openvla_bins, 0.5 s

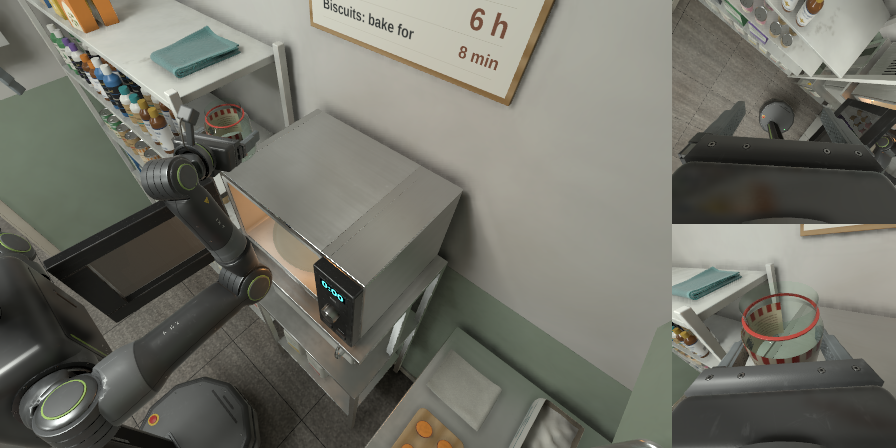R -217 -191 717, 25 -57 79, 97 20 -16, 89. L -796 -316 809, 25 46 85, 96 2 -29, 110. Camera 2011, -2 -62 -79

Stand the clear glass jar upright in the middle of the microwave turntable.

108 208 128 123 101 88 172 128 128 128 128 128 128 255
